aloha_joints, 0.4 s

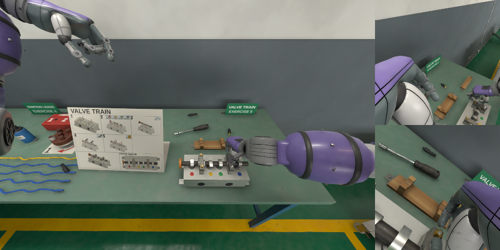R joints 87 60 -102 125 26 -62 82, 430 -181 109, 5 0 -100, 100 7 5, 10, tips 17 29 106, 18 64 108, 7 44 74, -10 40 66. L joints 90 41 -20 73 102 -111 13, 461 224 488, -40 -49 -77, -77 64 0, 25, tips 15 -19 125, 15 -75 125, 6 -43 74, -10 -40 66. Torso joints 514. Base. Head 0 42. Camera 116 0 576, 74 0 -67, 0 -100 0
[1.575, 0.710, -0.346, 1.268, 1.785, -1.930, 0.225, 0.26, 0.015, -0.019, 0.125, 0.015, -0.075, 0.125, 0.006, -0.043, 0.074, -0.010, -0.040, 0.066, 1.519, 1.051, -1.788, 2.187, 0.455, -1.080, 1.426, 0.10, 0.017, 0.029, 0.106, 0.018, 0.064, 0.108, 0.007, 0.044, 0.074, -0.010, 0.040, 0.066, 0.514, 0.000, 0.000, 0.000, -0.001, 0.739]

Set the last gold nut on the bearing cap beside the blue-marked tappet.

[1.576, 0.710, -0.346, 1.269, 1.785, -1.930, 0.226, 0.26, 0.015, -0.019, 0.125, 0.015, -0.075, 0.125, 0.006, -0.043, 0.075, -0.010, -0.040, 0.066, 1.545, 1.067, -1.772, 2.212, 0.496, -1.098, 1.403, 0.11, 0.017, 0.029, 0.106, 0.017, 0.065, 0.108, 0.007, 0.044, 0.074, -0.010, 0.040, 0.066, 0.514, 0.000, 0.000, 0.000, -0.002, 0.738]
